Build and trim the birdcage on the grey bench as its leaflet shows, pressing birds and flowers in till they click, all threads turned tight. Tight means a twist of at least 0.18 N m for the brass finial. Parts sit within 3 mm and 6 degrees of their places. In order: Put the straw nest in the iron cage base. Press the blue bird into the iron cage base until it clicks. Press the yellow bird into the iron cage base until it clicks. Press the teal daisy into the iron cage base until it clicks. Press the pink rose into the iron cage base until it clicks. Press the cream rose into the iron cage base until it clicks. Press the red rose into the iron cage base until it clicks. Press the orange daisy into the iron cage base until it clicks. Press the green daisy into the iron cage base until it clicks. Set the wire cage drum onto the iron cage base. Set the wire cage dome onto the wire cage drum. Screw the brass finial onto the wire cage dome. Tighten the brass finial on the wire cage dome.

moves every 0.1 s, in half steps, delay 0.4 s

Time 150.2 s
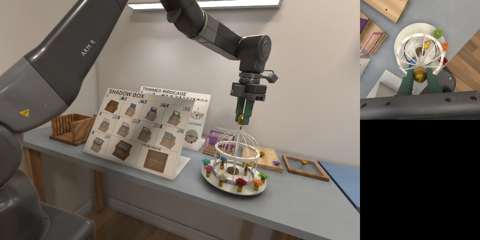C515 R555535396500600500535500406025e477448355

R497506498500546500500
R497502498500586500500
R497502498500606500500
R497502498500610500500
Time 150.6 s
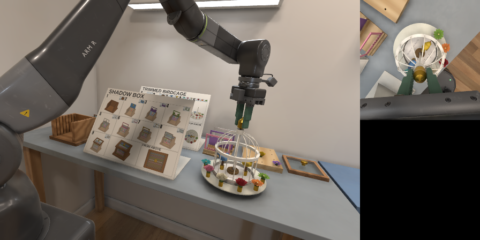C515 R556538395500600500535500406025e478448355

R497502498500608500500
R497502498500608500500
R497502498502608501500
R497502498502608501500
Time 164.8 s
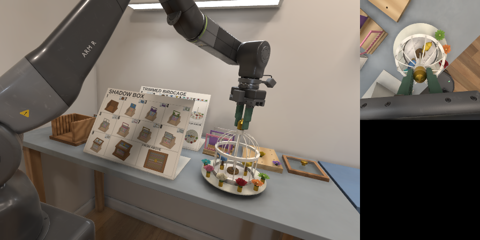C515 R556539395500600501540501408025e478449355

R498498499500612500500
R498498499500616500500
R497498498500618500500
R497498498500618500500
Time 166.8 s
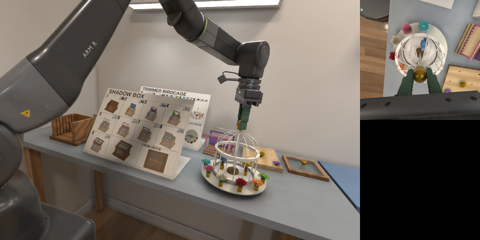C515 R556539395501600500507500600025e478449355

R496496500503616499500
R496496500501618498500
R496496500500618500500
R497496501500610500500
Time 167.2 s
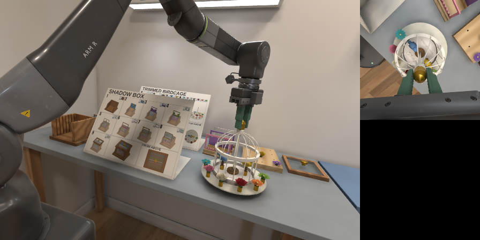C515 R556539395500600500583500556025e478449355

R498496499500568500500
hold
hold
hold
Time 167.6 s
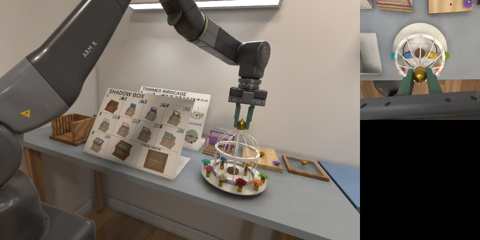C515 R556539395500600500592500460025e478449355

hold
hold
hold
R498494499
hold
hold
R498494499501500498510
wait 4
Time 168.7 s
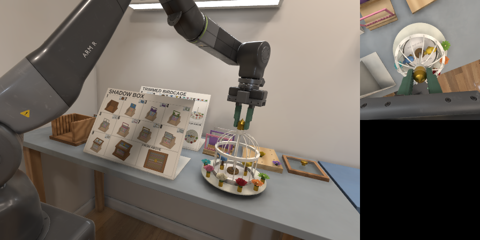C515 R556539395500600500576500435025e478449355

hold
R497500498500474500500
R497500498500426500500
R498498499500394500500
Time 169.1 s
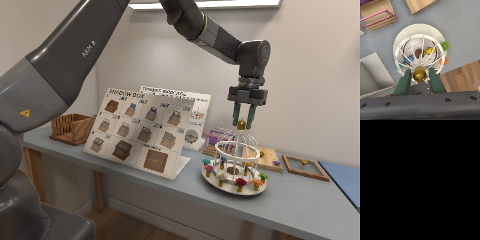C515 R556538395501600501576500435035e478448355

R498498499500384500500
R497498498500384500500
R497498498499384497500
R498498499499382497500
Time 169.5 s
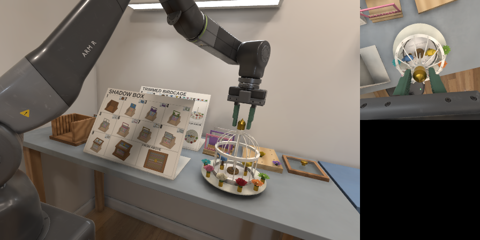C515 R556539395500600501590500457035e478448355

R497498501500382500500
R498498499500384500500
R497498498500384500500
R497498498500382500500
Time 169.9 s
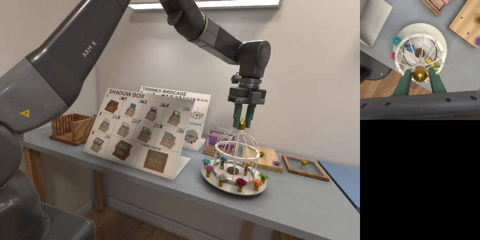C515 R556539395501600500590499543035e478448355

R498498499498382499500
R498498499498384499500
R496498500500384500500
R497498498500382500500
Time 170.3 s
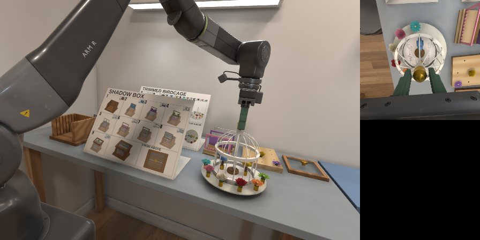C515 R556539395500600501523499597035e478449355

R498496499501382498500
R498496499501384498500
R497498498500384500500
R497500498498382499500
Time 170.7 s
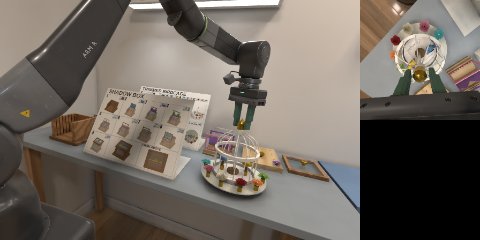C515 R556539396500600500438500579035e478449355

R498498499499382497500
R498496499501384498500
R497498498500384500500
R497500498500384500500
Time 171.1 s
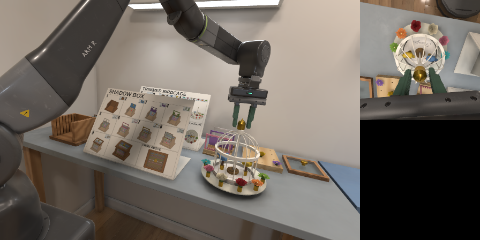C515 R556539395500600501400500501035e478449355

R498498499500382500500
R498496499501382498500
R498498499501384498500
R497498498499410497492
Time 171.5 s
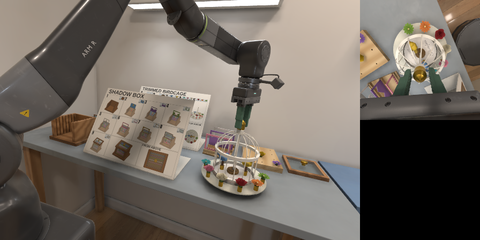C515 R556539395500600501437500423035e478449355

R498498499498456499500
hold
R498498499500500500492
R497498498
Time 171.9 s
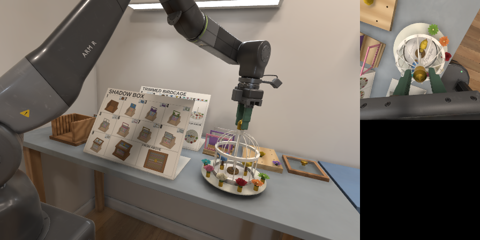C515 R556539395500600501521501402035e478449355

hold
R497498498502528501500
R497498498502576501492
R497498498500606500500
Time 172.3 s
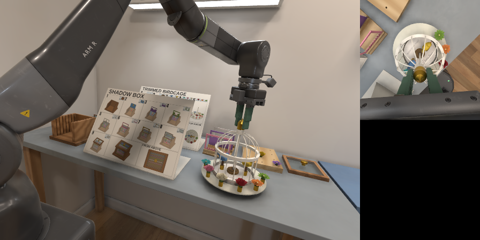C515 R556539395500600500539500408025e478449355

R497498498500616500500
R497498498500618500500
R497498498500618500500
R497498498500616500500
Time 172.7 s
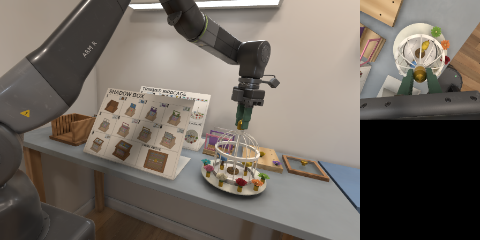C515 R556539395500600500513500401025e478449355

R498498499502616501500
R498498499502618501500
R498498499500618500500
R498498499500618500500
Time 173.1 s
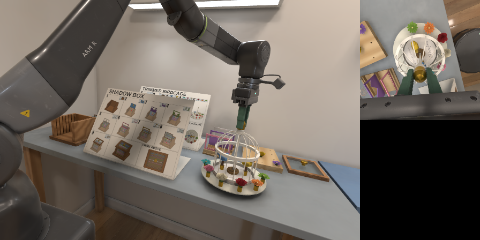C515 R556539395500600500431500428025e478449355

R498498499500618500500
R498498499502616501500
R498498499502616501500
R498496499502618501500
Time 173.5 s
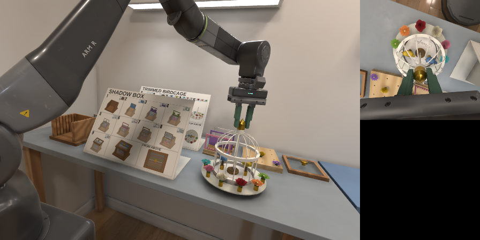C515 R556539395500600501400500497025e478449355

R498496499502618501500
R498496499502618501500
R498496499502618501500
R498496499502616501500
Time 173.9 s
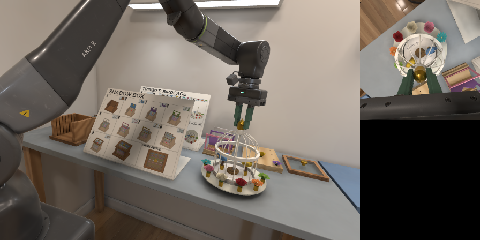C515 R556539395501600500444500583025e478449355

R498496499501616498500
R498496499501618498500
R498496499500618500500
R498496499500618500500
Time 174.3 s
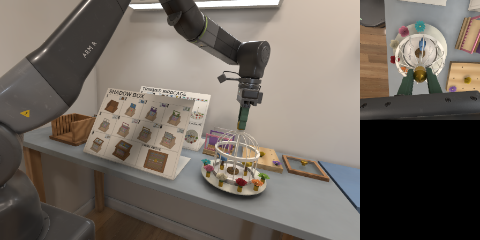C515 R556539395500600500530500595025e478449355

R498496499500618500500
R497496498500616500500
R497496498500616500500
R497496498500592500500
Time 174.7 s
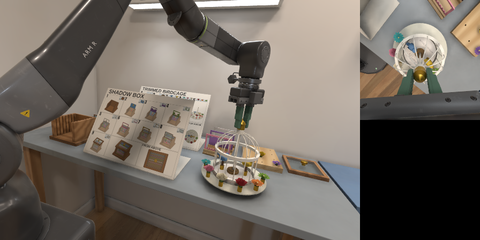C515 R556539396500600500593500536025e478449355

R497496498500544500500
hold
hold
hold
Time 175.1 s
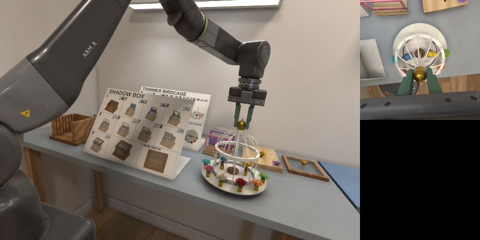C515 R556539396500600500587500450025e478449355

hold
R497496498500500500510
hold
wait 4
R498500499500476500500
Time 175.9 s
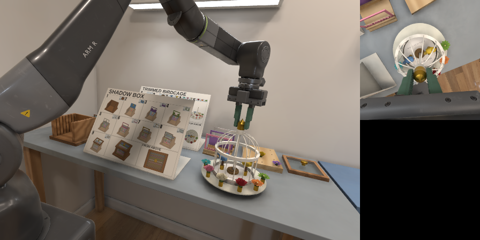C515 R556539395500600500575500434025e478449355

R498500499500434500500
R498498499501406498500
R498498499501396498500
R497498498500396500500
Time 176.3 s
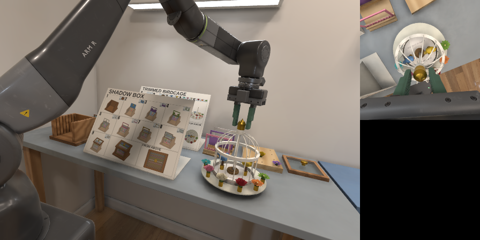C515 R556539395500600500575500434035e478449355

R497498498500396500500
R498498499500396500500
R498498499500396500500
R498498499500396500500
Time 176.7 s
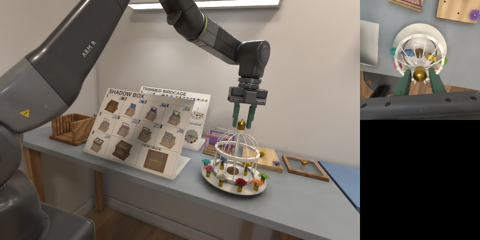C515 R556539395501600501600499491035e478448355

R497496498501396498500
R497498498501396498500
R498498499498396499500
R498498499498396499500
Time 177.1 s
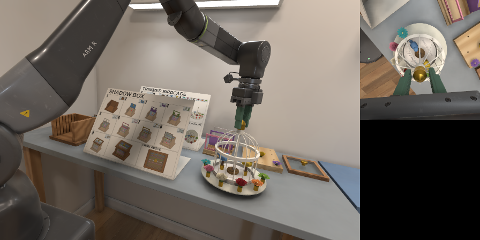C515 R556539395500600500569500572035e478449355

R497498501500396500500
R497498498500396500500
R497498498500396500500
R498498499501420498492
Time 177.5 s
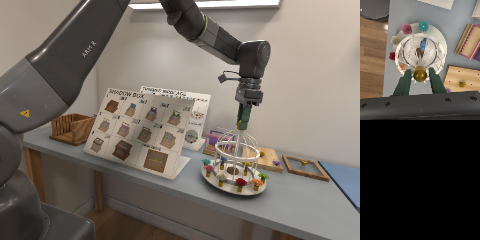C515 R556539395500600500507500600035e478449355

R498498499501462498500
hold
hold
R497498498500502500492
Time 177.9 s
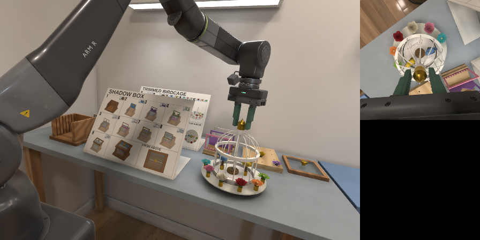C515 R556539395500600501428499569035e478449355

hold
hold
hold
R497498498500524500492
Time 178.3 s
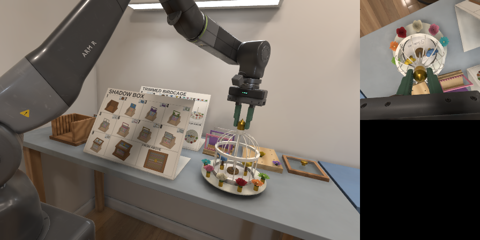C515 R556539395500600501422500562026e478449355

R497498498500566500500
R497498498500594500500
R497498498499602502500
R497498498499602502500
R498498499500604500500
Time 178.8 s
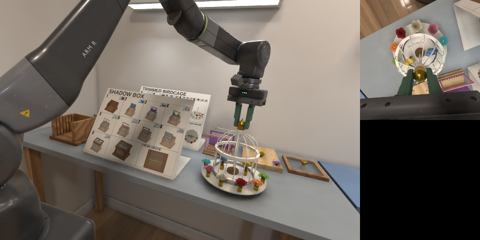C515 R556539395500600501424500565025e478448355

R498498499500604500500
R498496499500604500500
R498496499500604500500
R498496499500604500500
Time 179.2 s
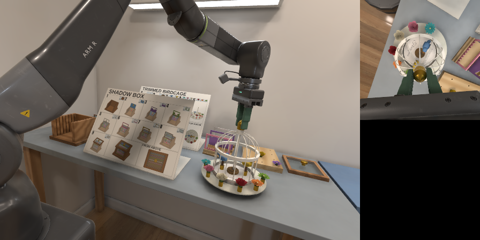C515 R556539395500600500493500600025e478449355

R497496498500604500500
R497496498500604500500
R498496499500604500500
R498496499500604500500
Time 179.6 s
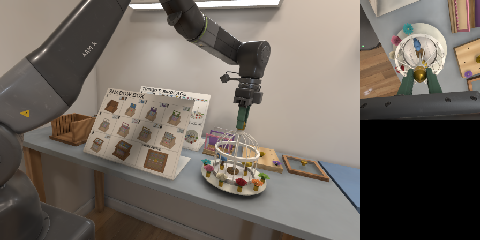C515 R556539395500600500566500575025e478449355

R498496499500606500500
R498498499500608500500
R498498499501582498500
R497498498501540498500
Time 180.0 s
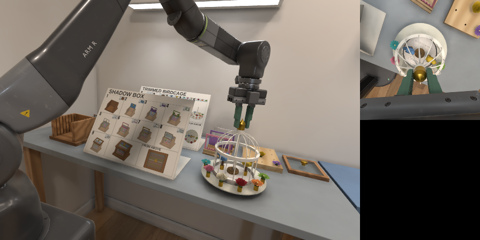C515 R556539395500600500600500506026e478449355

hold
hold
hold
hold
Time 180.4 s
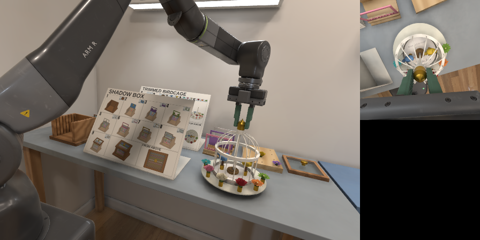C515 R556539395500600500579500439025e478449355

hold
R497500498
hold
hold
R497500498500502500510
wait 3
R497498498500476500500
R497498498500430500500
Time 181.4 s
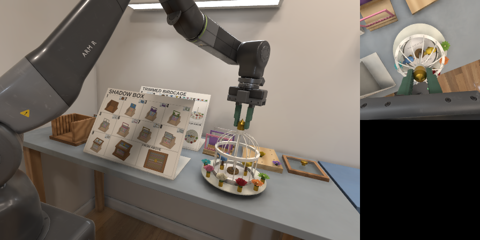C515 R556539395501600501576500435025e478448355

R498496499500400500500
R498496499500392500500
R498498499500392500500
R498498499501392498500
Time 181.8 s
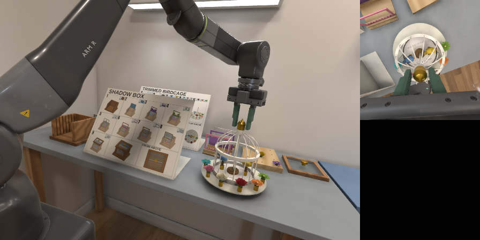C515 R555539395500600500580500440035e478448355

R498498499501416498492
R497498498500460500500
hold
R498498499500500500492
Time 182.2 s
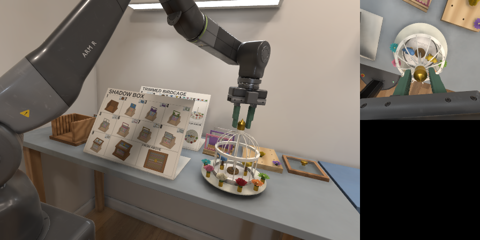C515 R556539395500600500600500505035e478449355

R497498498500500500492
hold
R497498498500526500500
R497498498500570500492
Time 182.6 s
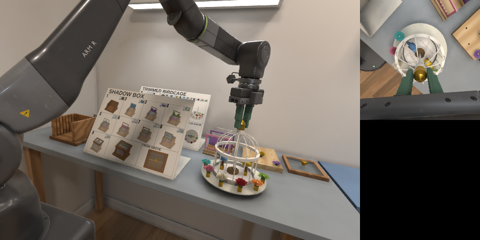C515 R556539395500600501586500551027e478449355

R497498498500600500500
R497498498500612500500
R497498498500614500500
R497498498500612500500
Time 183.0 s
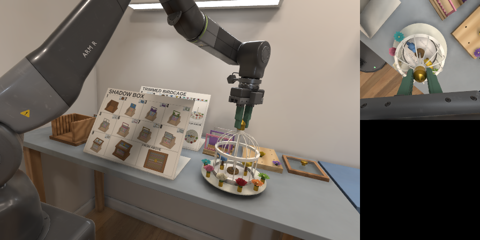C515 R556539395500600501589500545026e478449355

R496498500500586500500
R497498501500542500500
hold
hold
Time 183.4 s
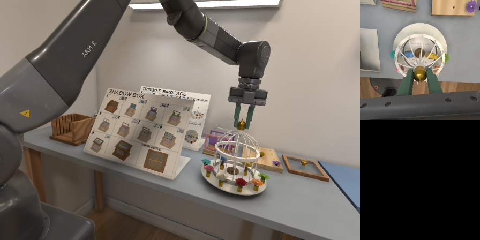C515 R556539395500600500595500468026e478449355

R497498498500502500519
hold
hold
hold
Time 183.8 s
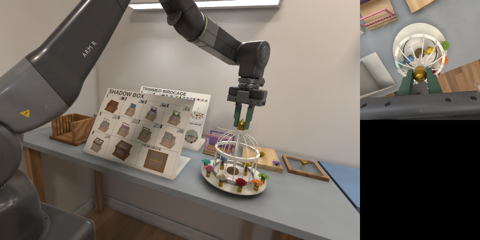C515 R556539395500600500576500435025e478449355

hold
R498498499
hold
hold
R498478499
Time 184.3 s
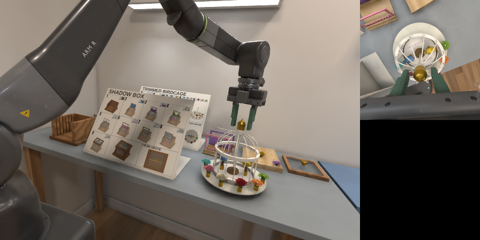C515 R555539395500600500575500434044e478449355

R497454498
R491428495
R485412491500500500540
R463416475501500498540
R443432463500500500540
R445452464500500500540
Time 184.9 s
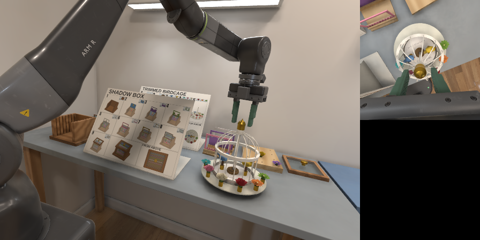C515 R555534395500600500575500434044e477448354

R457474474500500500540
R476490485499500502530
hold
hold
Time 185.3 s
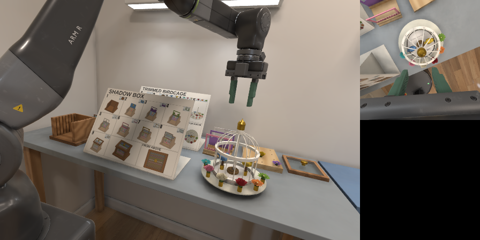C515 R548517390501600500575500434059e468440347

hold
hold
hold
hold
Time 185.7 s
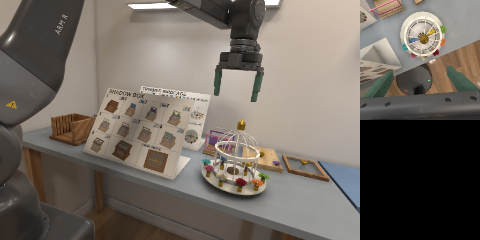C515 R543514387500600500575500434110e463436344

hold
hold
hold
hold
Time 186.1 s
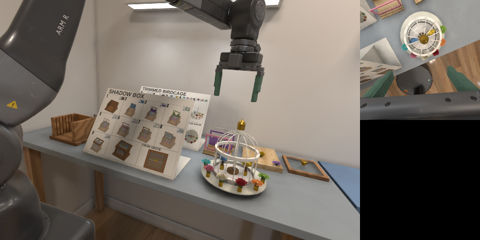C515 R543514387500600500575500434110e463436344

hold
hold
hold
hold
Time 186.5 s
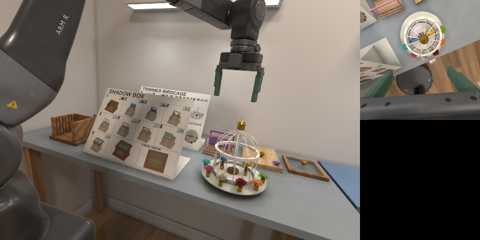C515 R543514387500600500575500434110e463436344

done
